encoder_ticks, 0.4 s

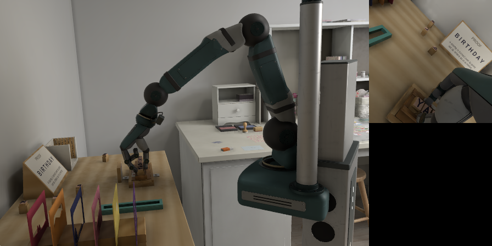R joints -36 9 117 29 -3, 427 286 872, -15 -15 -98, 76 61 -21, 9, tips 15 29 124, 16 61 125, 7 44 64. Torso joints 468. Base. Camera -243 1054 1204, 53 -83 -19, -85 -53 -4
1635,2152,3384,2372,2015,9,15,29,124,16,61,125,7,44,64,468,0,0,2048

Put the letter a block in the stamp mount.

1635,2152,3384,2373,2016,16,15,25,124,16,65,125,7,44,64,468,0,0,2048
